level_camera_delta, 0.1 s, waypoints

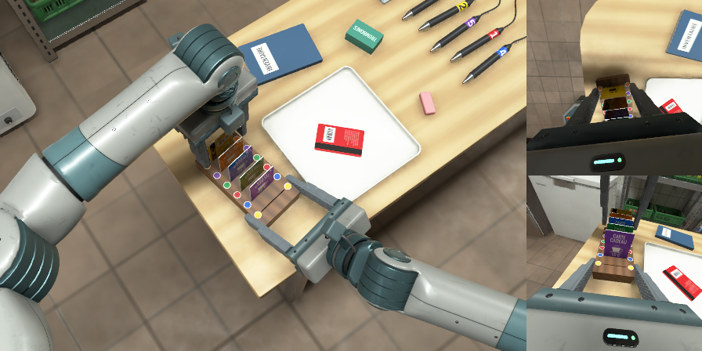R 21 911 293, -60 53 60, 71 0 71, 88. L -66 868 382, 0 100 0, 71 0 70, 74. Camera 936, 0 94 35, 100 0 0

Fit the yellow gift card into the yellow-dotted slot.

R500500500500500500494 L500502500500499500500
